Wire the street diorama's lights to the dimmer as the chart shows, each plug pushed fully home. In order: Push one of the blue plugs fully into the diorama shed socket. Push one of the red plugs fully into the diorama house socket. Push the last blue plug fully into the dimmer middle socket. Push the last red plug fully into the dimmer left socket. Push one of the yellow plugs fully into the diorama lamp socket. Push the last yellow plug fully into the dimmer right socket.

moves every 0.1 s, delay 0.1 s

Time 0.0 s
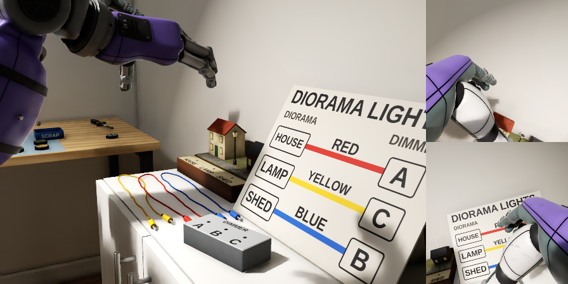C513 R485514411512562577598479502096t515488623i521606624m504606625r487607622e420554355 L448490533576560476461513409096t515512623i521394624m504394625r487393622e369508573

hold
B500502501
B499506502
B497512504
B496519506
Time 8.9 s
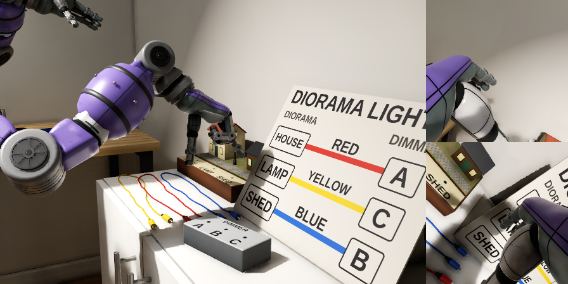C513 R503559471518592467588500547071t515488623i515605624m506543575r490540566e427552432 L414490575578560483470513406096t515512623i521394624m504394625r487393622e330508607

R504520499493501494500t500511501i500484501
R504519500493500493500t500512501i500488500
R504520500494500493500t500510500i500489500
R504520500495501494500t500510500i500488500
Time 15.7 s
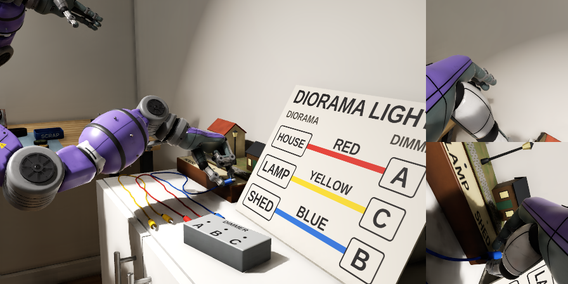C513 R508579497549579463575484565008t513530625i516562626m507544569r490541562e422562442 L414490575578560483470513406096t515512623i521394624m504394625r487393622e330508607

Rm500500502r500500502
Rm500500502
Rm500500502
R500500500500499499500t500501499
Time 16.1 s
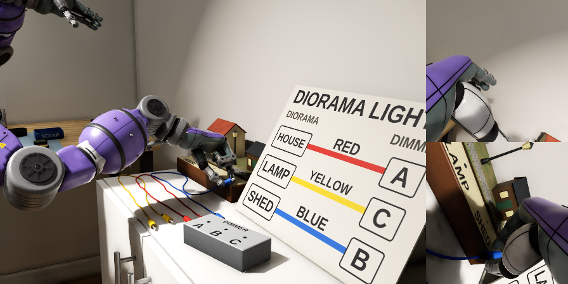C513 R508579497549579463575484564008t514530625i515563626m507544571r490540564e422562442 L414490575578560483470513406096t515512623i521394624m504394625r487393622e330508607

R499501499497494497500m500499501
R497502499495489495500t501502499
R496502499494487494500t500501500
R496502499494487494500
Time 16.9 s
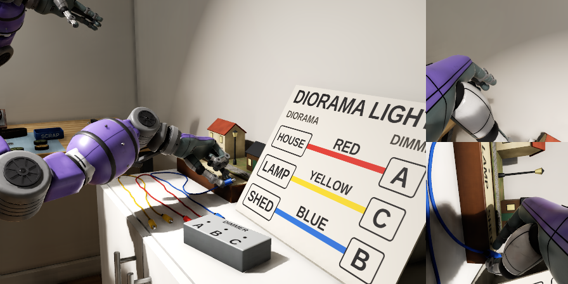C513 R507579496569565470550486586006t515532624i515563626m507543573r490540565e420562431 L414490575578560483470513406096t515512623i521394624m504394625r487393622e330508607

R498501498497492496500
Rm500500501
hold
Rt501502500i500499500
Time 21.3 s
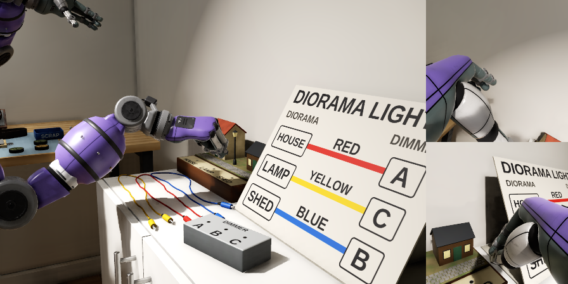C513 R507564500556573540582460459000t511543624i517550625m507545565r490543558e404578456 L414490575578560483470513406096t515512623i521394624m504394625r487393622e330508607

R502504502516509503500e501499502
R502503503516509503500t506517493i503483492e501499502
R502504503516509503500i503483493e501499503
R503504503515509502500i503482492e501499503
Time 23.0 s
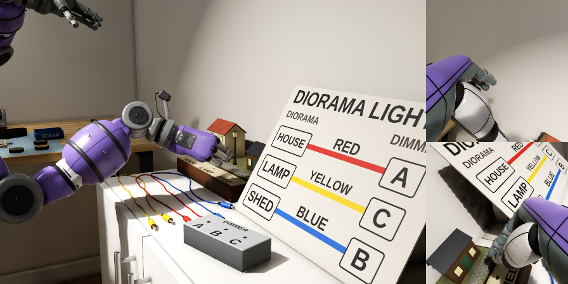C513 R510568503565553555565498424000t509547622i519545623m507545563r490543556e406577458 L414490575578560483470513406096t515512623i521394624m504394625r487393622e330508607

R493494493490493499500t507493501i499509501m500499505r500498506
R492493491487491499500t507482503i497519503m500499509r500498507
R492494491485489499500t507482503i497520503m500500506r500498507
R493495491484488499500m500500506r500499504
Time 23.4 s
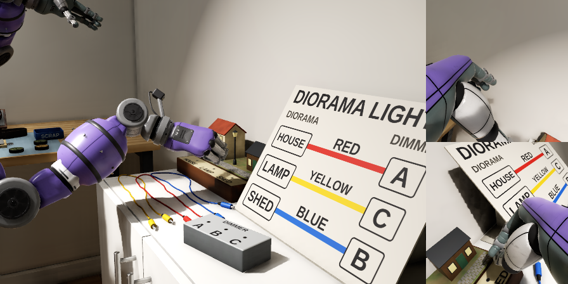C513 R507566500560560553573487433000t510540623i517553624m507544570r490541563e406577453 L414490575578560483470513406096t515512623i521394624m504394625r487393622e330508607

R494496492485489498500m500500502
R495497493485489498500m500500502e506493474
R496498493484488499500i499500500
R496499493484489499500
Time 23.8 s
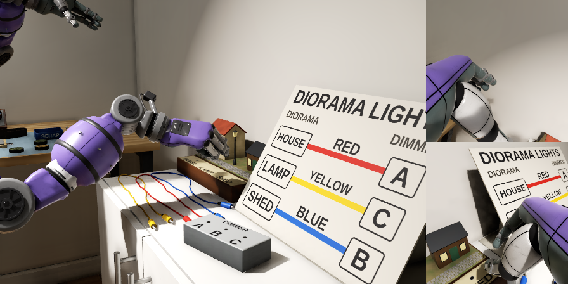C513 R504564496553570547582471451009t515529624i516564626m507544574r490540566e408575442 L413490575578560483470513406096t515512623i521394624m504394625r487393622e330508607

R496499493484489499500
R496499493485488499500
R497499493485488498500
R497501494485489498500
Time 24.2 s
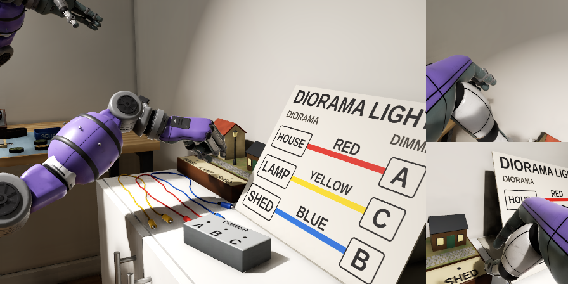C513 R502564493548579538588460473009t515529624i515564626m507544574r490540566e411571432 L414490575578560483470513406096t515512623i521394624m504394625r487393622e330508607

R498502494485489499500
R498502495485489499500
R498502495484489499500
R498502494484489499500
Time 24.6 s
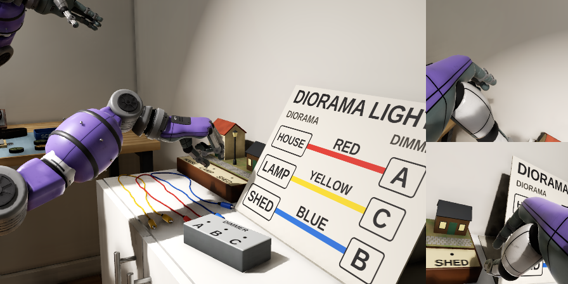C513 R501566490545586526589454498009t515529624i515564626m507544574r490540566e413566424 L414490575578560483470513406096t515512623i521394624m504394625r487393622e330508607

R498503495485488499500e506483482
R499504495485488498500
R499504495485489498500
R499505496484489499500
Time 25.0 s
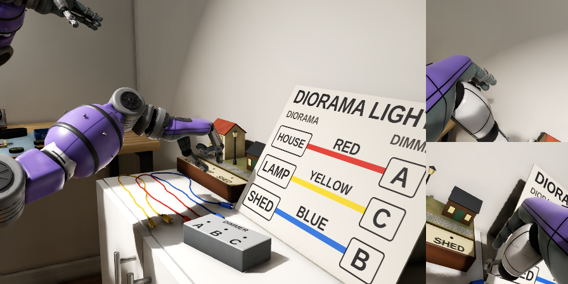C513 R500567487544589513586454523009t515529624i515564626m507544574r490540566e416560417 L414490575578560483470513406096t515512623i521394624m504394625r487393622e330508607

R499506497484489499500
R500506496485489499500
R500506496485488499500
R500507497484488499500
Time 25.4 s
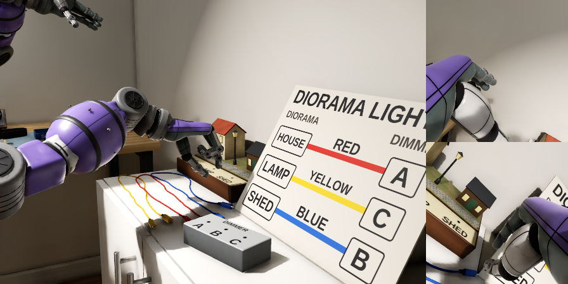C513 R500569485545589500579460547009t515529624i515564626m507544574r490540566e418554414 L414490575578560483470513406096t515512623i521394624m504394625r487393622e330508607

R500507498485489498500
R500508498485489498500
R501509498485489499500
R502510499484489499500
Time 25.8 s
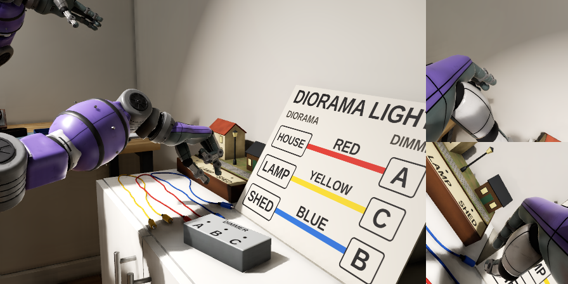C513 R500573484549586487568472567009t515529624i515564626m507544574r490540566e420550412 L414490575578560483470513406096t515512623i521394624m504394625r487393622e330508607

R502511500484489499500
R503513501485489499500
R503513502487490499500
R502510501492494499500
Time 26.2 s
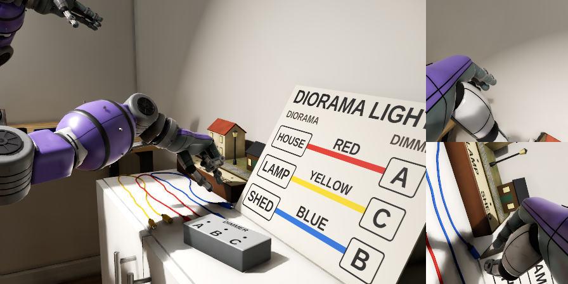C513 R502578484553581476556488582009t515529624i515564626m507544574r490540566e422548413 L414490575578560483470513406096t515512623i521394624m504394625r487393622e330508607

hold
hold
R500500500500500500500
R501500501
R506504503
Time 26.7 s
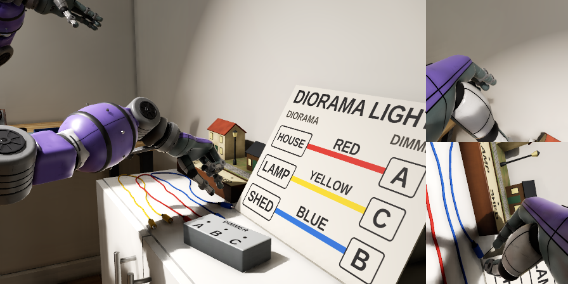C513 R502579484555580474553491584009t515529624i515564626m507544574r490540566e422548414 L414490575578560483470513406096t515512623i521394624m504394625r487393622e330508607

R511509505
R511513505500499500500
R508514503
R504515502
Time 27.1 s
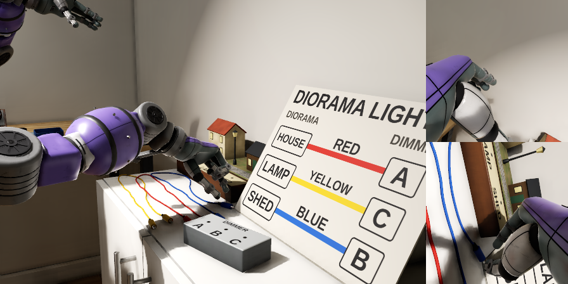C513 R506583485555580474552491585009t515529624i515564626m507544574r490540566e423549417 L414490575578560483470513406096t515512623i521394624m504394625r487393622e330508607

R501514500
R500511500
R499508500
R500505500
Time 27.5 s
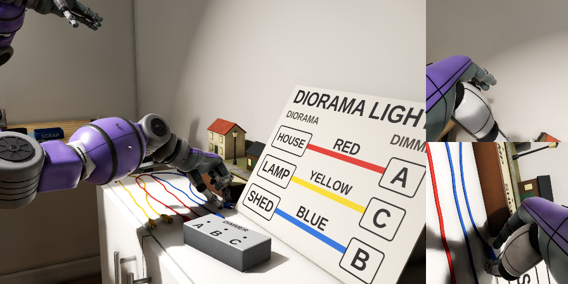C513 R507588486555580474552491585009t515529624i515564626m507544574r490540566e422552419 L414490575578560483470513406096t515512623i521394624m504394625r487393622e330508607

R500504500
hold
hold
Rt503502501i501497500
Rt503505500i501494500
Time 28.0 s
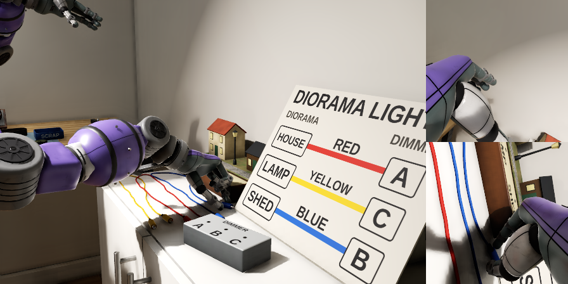C513 R506589486555579474552491585009t513529624i515564626m507544574r490540566e422552419 L413490575578560483470513406096t515512623i521394624m504394625r487393622e330508607

Rt502505500
R501504499t502506500i500494500
Rt502506500i500494500
Rt503505500i501494500
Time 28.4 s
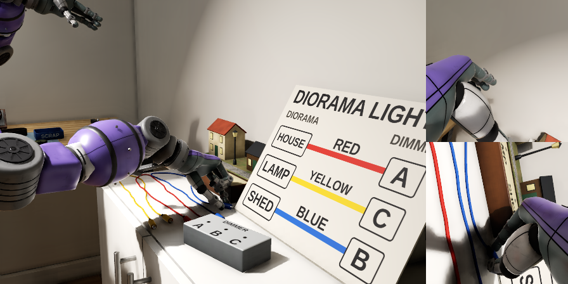C513 R506589486555579474552491585003t512533624i516558626m507544574r490540566e422552419 L413490575578560483470513406096t515512623i521394624m504394625r487393622e330508607

Rt504503499i501496499
Rt504507498i501493497m500500498r500501498
Rm500500497r500500497
Rt503509498i501492497m500500497r500500497
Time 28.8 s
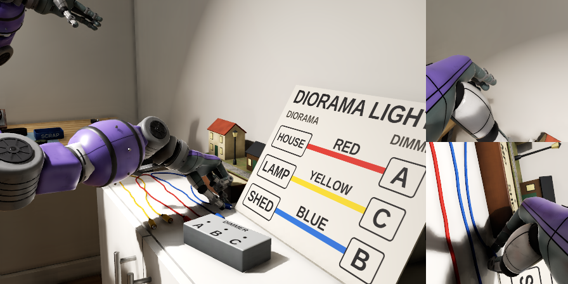C513 R507589486555579475552491585001t512534625i516556626m507544574r490540565e422552419 L413490575578560483470513406096t515512623i521394624m504394625r487393622e330508607

Ri501493498m500500497r500500497
R500502499t503510498i501491498m500500497r500500497
R500497499t504512497i502489497m500500497
R500491500i502488496m500500497r500501497
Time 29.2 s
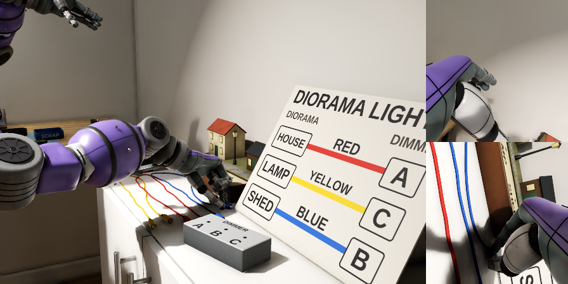C513 R506589486555579475552491585000t512534624i516556626m507544570r490540561e422552419 L413490575578560483470513406096t515512623i521394624m504394625r487393622e330508607

R501481502500501500500t503510497i502489496m500500497
R501473504500503500500t502507498i501493497m500500497r500501498
R503471508501508499500t502506498i501494498m500500499r500501500
R505472512502514498500t502507498e511497522
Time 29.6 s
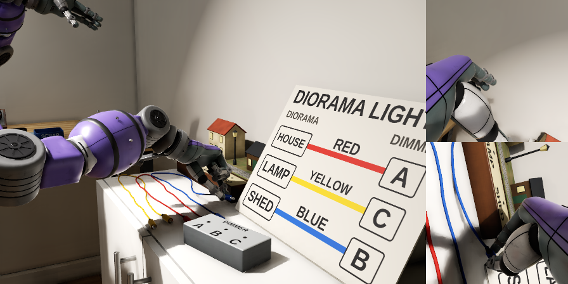C513 R507582486555579473554491584000t513534625i516555626m507544566r490541558e424550419 L414490575578560483470513406096t515512623i521394624m504394625r487393622e330508607

R507477515502517498500t502508498m500500501r500500501
R507483515501517498500r500500501
R506490514501517498500i501492497
R506494514502517498500i501493498
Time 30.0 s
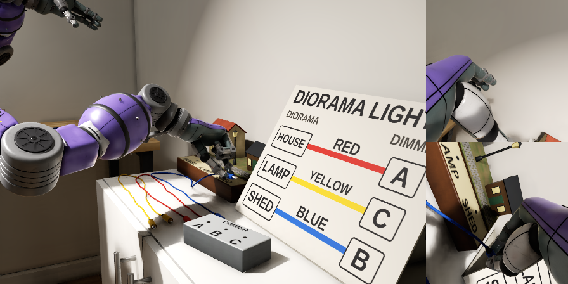C513 R509572492550579464570488570000t513535625i516556626m507544566r490542559e428550430 L414490575578560483470513405096t515512623i521394624m504394625r487393622e330508607

R504501513501517498500t501508498i501492498
R502506512501516498500t501507498i501493498
R499513507501510498500t501508498i501492497
R496517502t502507498i501493497
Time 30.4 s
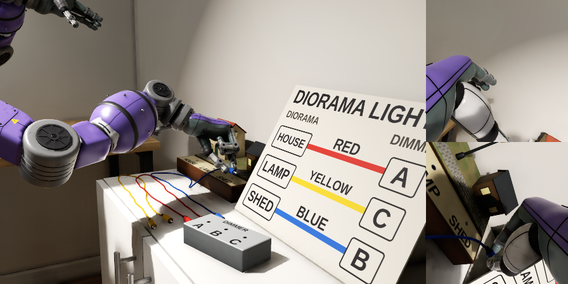C513 R510572497541579455585484550000t513535625i516556626m507544566r490542559e429551445 L414490575578560483470513405096t515512623i521394624m504394625r487393622e330508607

R497517499i501494498
R499512500m500500501
R500507500r500500501
hold
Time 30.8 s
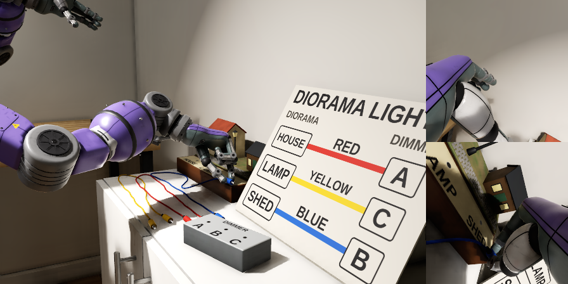C513 R509578497541579454587483547000t513535624i516556626m507544567r490542559e428554446 L414490575578560483470513406096t515512623i521394624m504394625r487393622e330508607

hold
Rt501504499i501495498
Rt500501500i500498500
Rt500499500i500501500
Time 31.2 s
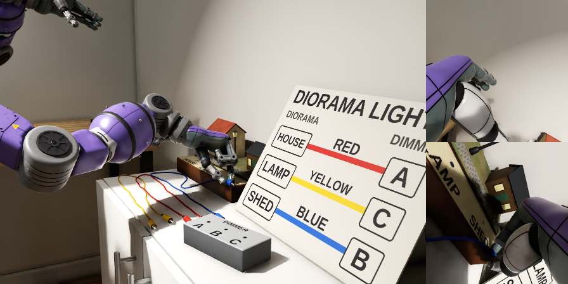C513 R509579497541579454586483547000t512535624i516556626m507544567r490542560e428554446 L413490575578560483470513406096t515512623i521394624m504394625r487393622e330508607

Rt500499500i500501500
Rt501498500i500502500
R500500500
Ri500501500
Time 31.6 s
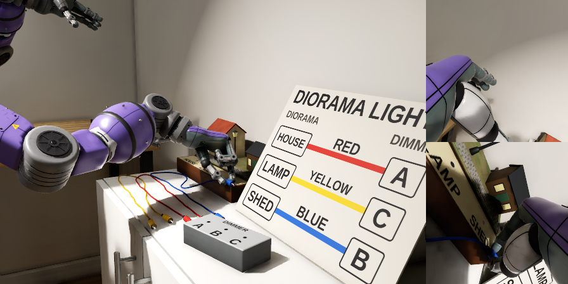C513 R509579497541579454586483547003t512533624i516558626m507544567r490542560e428554446 L414490575578560483470513406096t515512623i521394624m504394625r487393622e330508607

hold
hold
hold
hold
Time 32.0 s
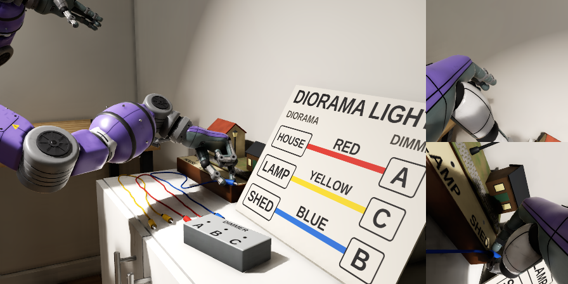C513 R509579497541579454586483547004t513532625i516559626m507544567r490542560e428554446 L414490575578560483470513406096t515512623i521394624m504394625r487393622e330508607

hold
hold
R500501499500494500500
R500501497500487500500
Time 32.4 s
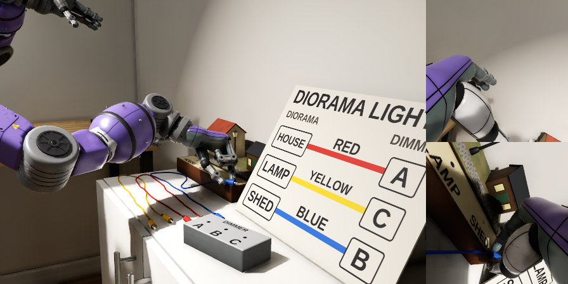C513 R509579497541579454586483547004t513532625i516559626m507544567r490542560e428554446 L414490575578560483470513406096t515512623i521394624m504394625r487393622e330508607

R500502495500485500500
R500502495500486500500
R500501498500491500500
R500501499
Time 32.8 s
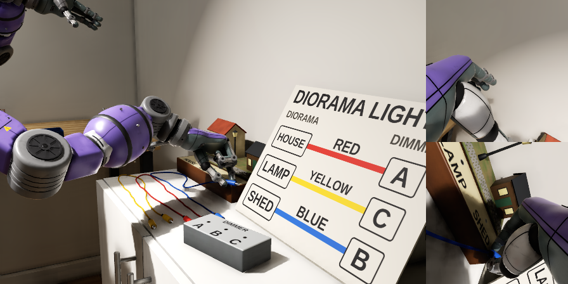C513 R510579496549579462576483563004t513532625i516559626m507544567r490542560e427554437 L413490575578560483470513406096t515512623i521394624m504394625r487393622e330508607

hold
Rt502504500i500494499m499499507r500498506
Rt502507500i501492499
Rt502502500
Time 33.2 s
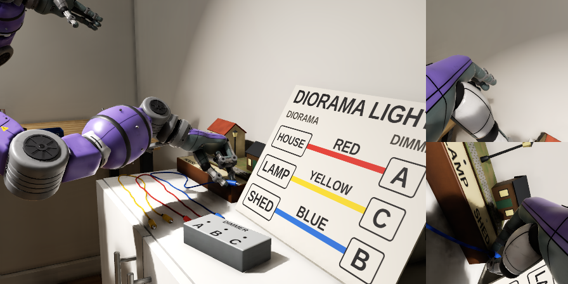C513 R510579496550579464574483566003t513532625i516559626m507544569r490541561e426554435 L413490575578560483470513406096t515512623i521394624m504394625r487393622e330508607

Rt502505499i501493498r500500501
Rt502509497i502490496m500500498r500501498
Rt502513496i502488495m500500497r500500497
Rt502512496r500500497
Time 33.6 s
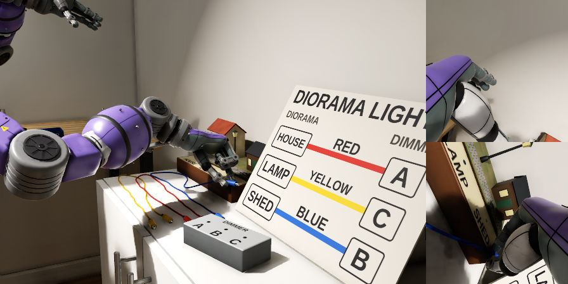C513 R510579496550579464574483565001t514534625i516557626m506543574r490540565e426554435 L413490575578560483470513406096t515512623i521394624m504394625r487393622e330508607

Rt501512497i502486496m501500497r500500497
R500500500t501513496i503484495m501500497r500500497
R500495499502501501500t502520493i504477491m500500497r500500497
R499489499505503501500t502522492i504475489m500500497r500501497
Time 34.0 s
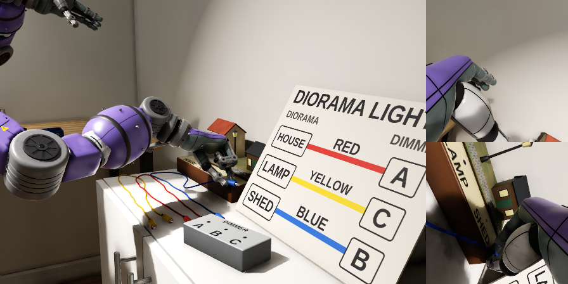C513 R510579496550579464574483565000t514535625i516557627m507543570r490540561e426554435 L413490575578560483470513406096t515512623i521394624m504394625r487393622e330508607

R499484499510507500500t501516495i502482493m500500497r500501497e502496497
R499482499514509500500t502511497i501488496m500500497r500501497e501498498
R499483499515510501500m500500497r500501498
R499485499516511501500i502488496
